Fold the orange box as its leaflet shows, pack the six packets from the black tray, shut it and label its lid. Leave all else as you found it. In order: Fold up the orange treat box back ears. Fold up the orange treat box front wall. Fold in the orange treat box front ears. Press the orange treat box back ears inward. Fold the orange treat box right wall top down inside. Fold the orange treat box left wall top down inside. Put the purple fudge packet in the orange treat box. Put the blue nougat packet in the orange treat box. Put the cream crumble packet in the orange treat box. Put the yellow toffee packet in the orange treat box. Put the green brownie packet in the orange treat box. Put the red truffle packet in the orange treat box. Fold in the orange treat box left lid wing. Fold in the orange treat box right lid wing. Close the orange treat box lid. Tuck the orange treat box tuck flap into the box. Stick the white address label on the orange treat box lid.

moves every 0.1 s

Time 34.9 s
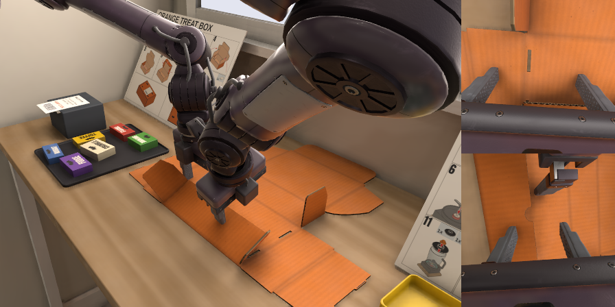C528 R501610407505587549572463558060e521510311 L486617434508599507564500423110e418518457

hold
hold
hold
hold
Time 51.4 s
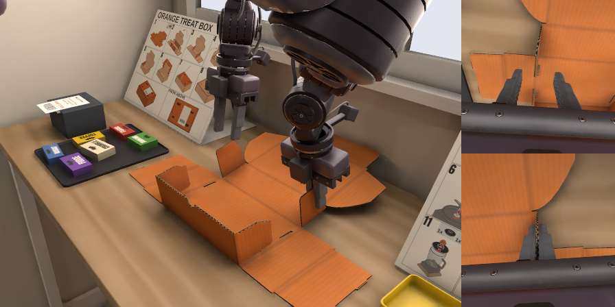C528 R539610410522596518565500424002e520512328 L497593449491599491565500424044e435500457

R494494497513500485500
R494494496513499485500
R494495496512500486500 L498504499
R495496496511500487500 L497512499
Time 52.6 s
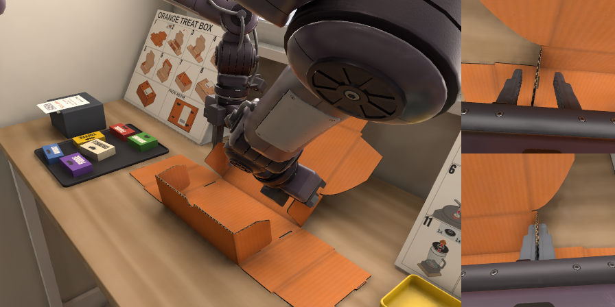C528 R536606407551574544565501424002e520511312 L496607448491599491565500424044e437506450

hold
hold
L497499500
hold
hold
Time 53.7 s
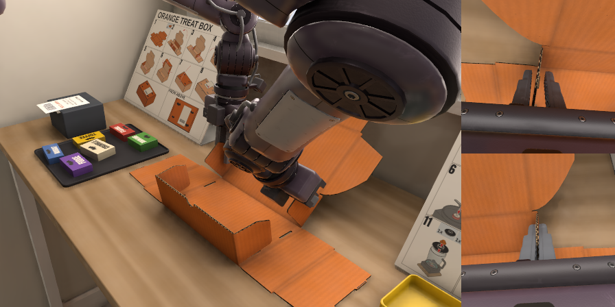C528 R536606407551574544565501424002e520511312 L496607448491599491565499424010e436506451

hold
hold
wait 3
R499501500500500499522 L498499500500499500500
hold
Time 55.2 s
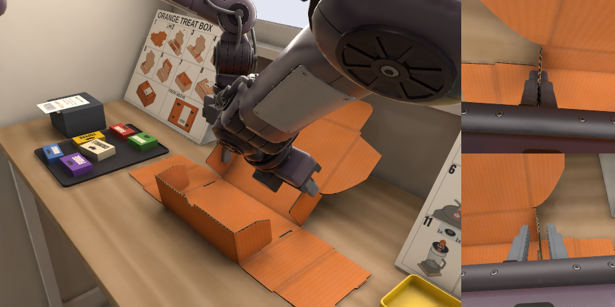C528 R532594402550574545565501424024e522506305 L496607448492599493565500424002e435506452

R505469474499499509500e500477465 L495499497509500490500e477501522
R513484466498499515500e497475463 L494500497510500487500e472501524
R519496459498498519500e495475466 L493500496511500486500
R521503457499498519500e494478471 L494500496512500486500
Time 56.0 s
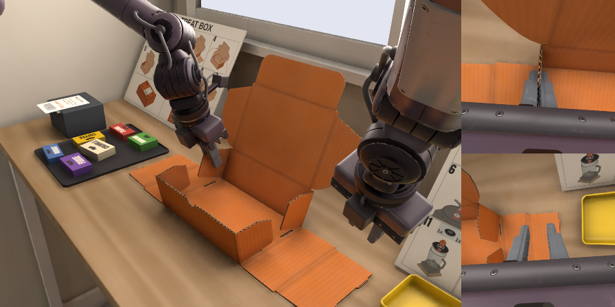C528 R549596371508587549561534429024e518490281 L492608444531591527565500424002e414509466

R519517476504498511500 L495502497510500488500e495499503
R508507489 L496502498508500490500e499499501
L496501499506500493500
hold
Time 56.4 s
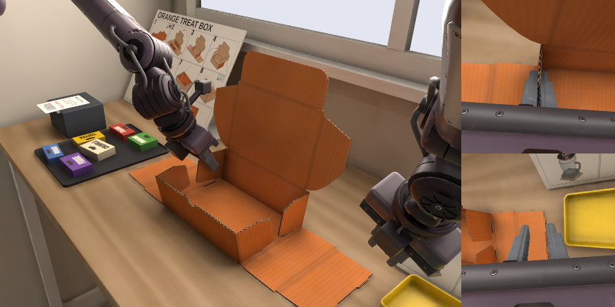C528 R553599366501586551560541431024e518491282 L490609443542583536566500425002e413508467

hold
hold
R499500500
hold
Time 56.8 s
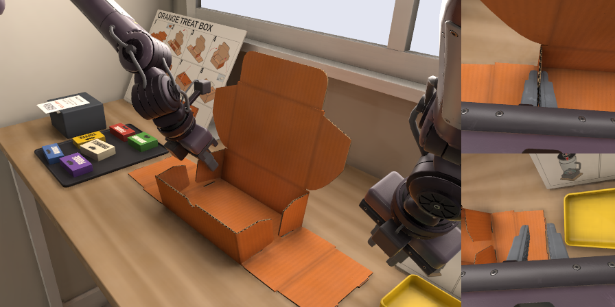C528 R553599366501586551560540431024e518491282 L490609443542583536566500424002e413508467

L500500500
R498500501 L500501500
L500501500
R499500500
hold
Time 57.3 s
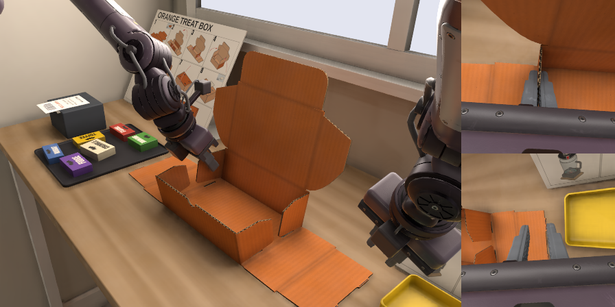C528 R553599366501586551560540431024e518491282 L490609443542583536566500425002e413509467

hold
R501507503500500500476 L499501501499500498500
R503515504500499500500 L499500502497500497500
R501518503 L498501502496500496500
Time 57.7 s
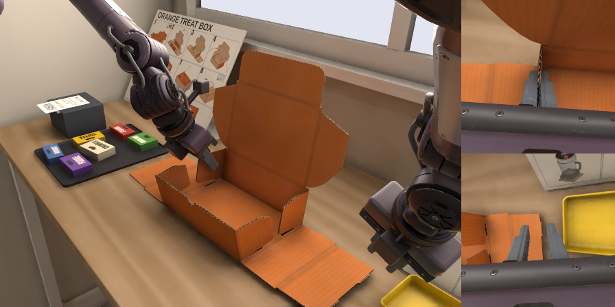C528 R554604367501586551560541431024e519494285 L490609443544583534565496424002e412508468

R499517502 L498501502495500495500
R497514502 L497501502495500495500
R496511502 L497500502496500496500
R494507504 L498500501497500497500
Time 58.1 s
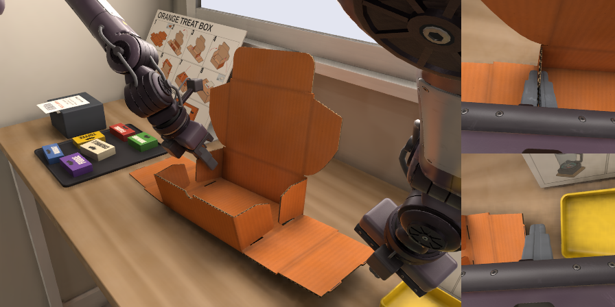C528 R553610368500586551560541431000e519498288 L490609444549582529565488425002e409506470

R493502507
R493498508 L499501500
R493497507
R495494504
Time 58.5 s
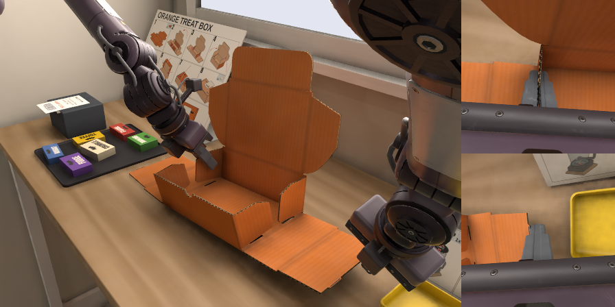C528 R551610371501586551560540431000e519498289 L490609444549582529565487425002e408505471

R495489504 L499501500500500500500
R495484506 L500500499501500501500
R493481508 L501500498503500502500
R490479510e502491498 L501501497504500503500
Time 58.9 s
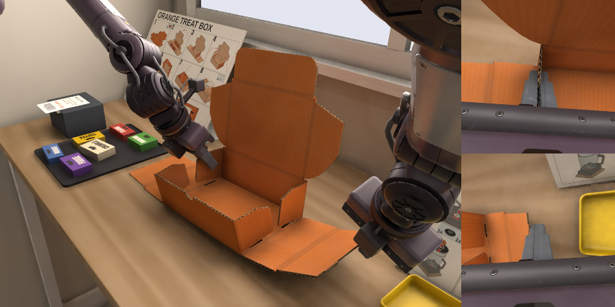C528 R550604372501586551560540431000e519496286 L490609444547583531565491425002e409506470

R488480512e503492500 L501501497504500503500
R486483515 L501501497503501503500e510503494
R485485517 L500500497503501503500
R489491511 L500500498
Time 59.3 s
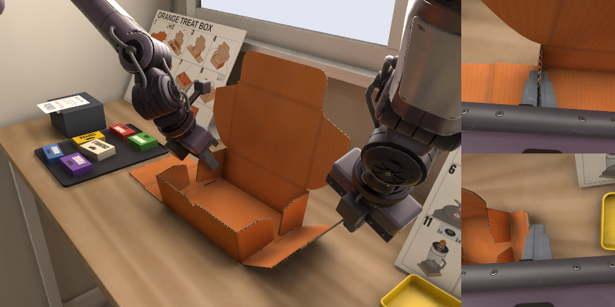C528 R545597378501586551560540431000e520493286 L490609443542583537566500425002e413508467

R495496505
hold
R498499501
R497498502501500500540
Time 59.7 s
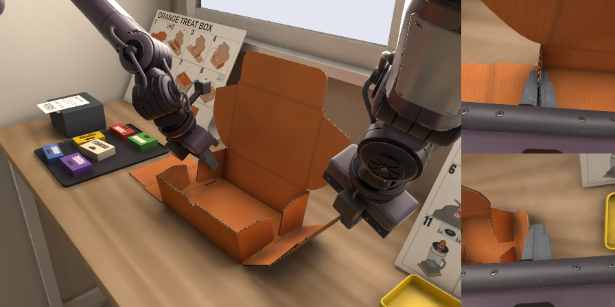C528 R544596379501586551560540431000e520493286 L491609443542583537566500425002e413508467

R490492510501500500540 L499501499500501499500
R483488518500500500540 L499502498501501498500
R483496519499500500540 L499504498502500497500
R486508516500500500532 L498504498502500497500
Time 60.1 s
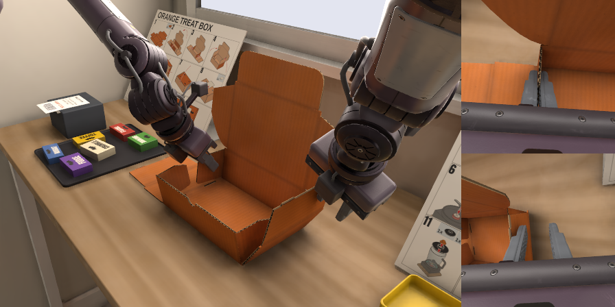C528 R538594386501586551560541431038e521493288 L490609443545580539566500425002e414508467

R486514515 L498505498502501497500
R485513516 L498505498503501496500
R483509519 L498505498502501497500
R481506521 L498504499501501499500
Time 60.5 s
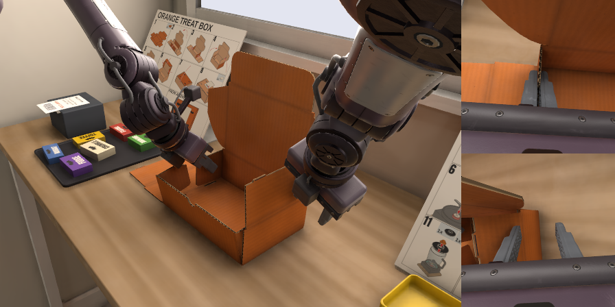C528 R531599393501585552560541431048e521499293 L490609443549576543566500425002e416508466

R481503521498500498500e504507519
R481501520496499497500 L499504499500500500500
R482500520496499496500
R486502516495501493500
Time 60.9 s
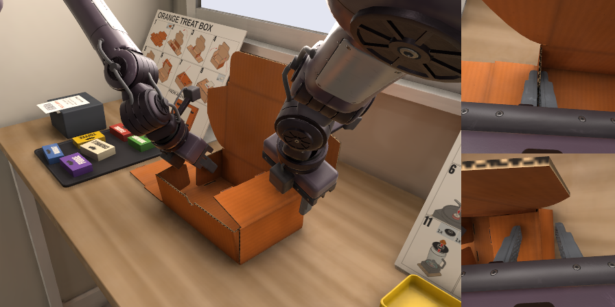C528 R525600400506588547562534429048e523501300 L490609443549575544567500425002e416508466

R491505509494501489500 L499504498499502500500
R495507504493501486500
R497510501493502486500
R498512500493501486500
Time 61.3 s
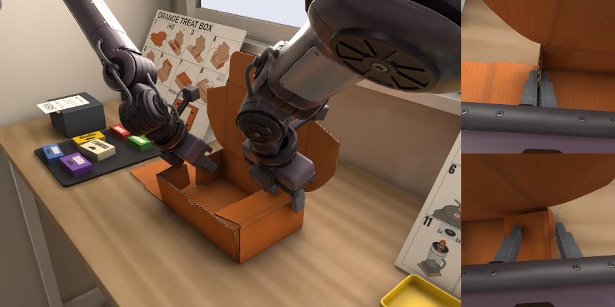C528 R523602402522589540565517426048e522505307 L490609443550575544566500425002e416507466

R498514500494501487500
R499515500496501488500
R500515499499500490500e499506513
R500514497501500492500
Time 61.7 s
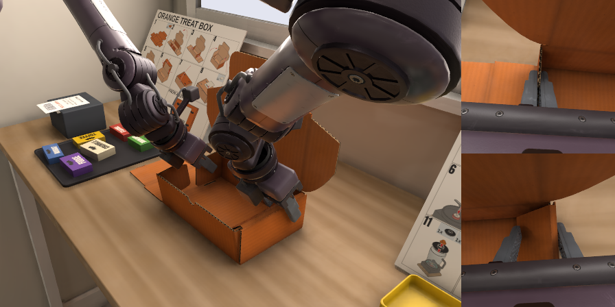C528 R523609403539585536566501425048e521509313 L490609443550575544566500425002e416508466

R501509497
hold
hold
hold
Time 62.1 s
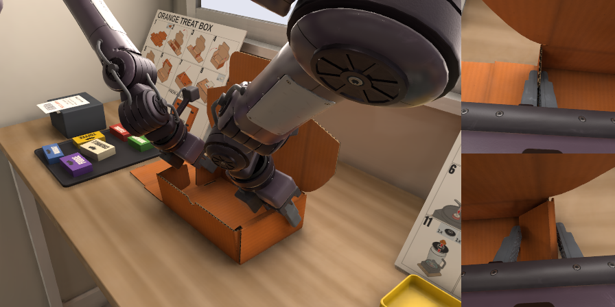C528 R523610402541584536566500425048e521510314 L490609443550575544566500425002e416508466

R500500499500501499460
R501501498500502500500
R502501496
R504500495
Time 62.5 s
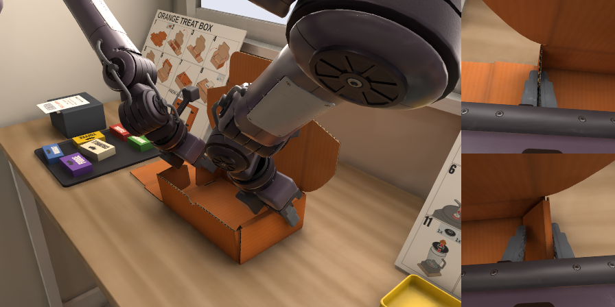C528 R524610401541584535565500424028e521510313 L490609443550575544566500425002e416508466

R503499496
R502499498
R500499500
R500498500
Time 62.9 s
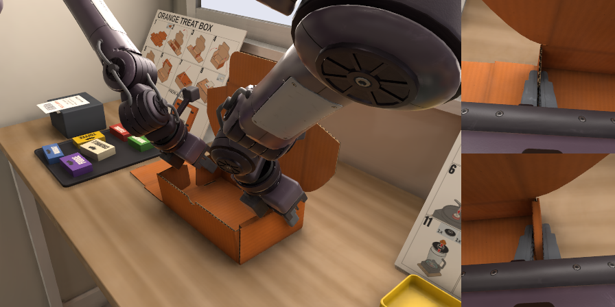C528 R525610400541584536565501424011e521509312 L490609443550575544566500425002e416508466

R500497500
R500496500
R500496500
R501496499
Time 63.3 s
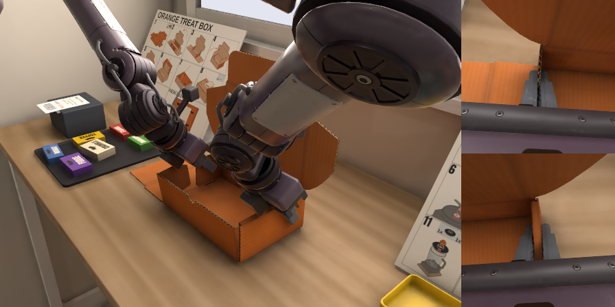C528 R525609400541584535565500424010e521509311 L490609443550575544566499425002e416507466

hold
R500497499
hold
hold
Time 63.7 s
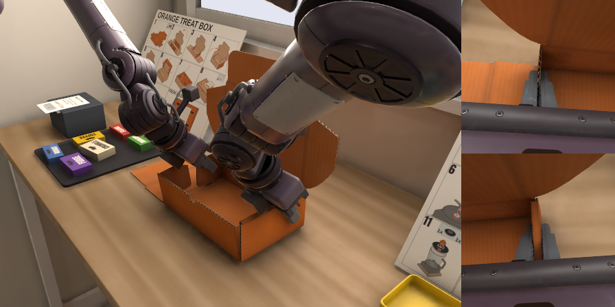C528 R525609399541584535565500424010e522508311 L490609443551575543566498425002e416507466

hold
R500503500
R500508500
R498510500
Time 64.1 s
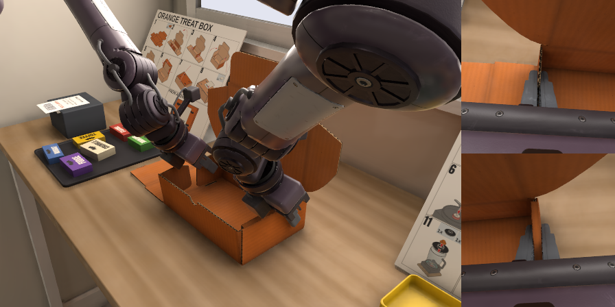C528 R526611399541584536565500424010e521509311 L490610443550575544566500425002e416508466

R498511500
R498514500
R498515499499500500500
R498514499498500499500
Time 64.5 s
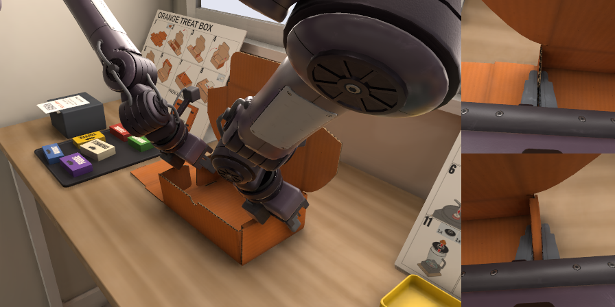C528 R526614399542583535565499424010e521510312 L490610443550575544566500425002e416508466

R498513498497500498500
R499510497495501497500e498505512
R500510496494501496500
R499509497496501498500
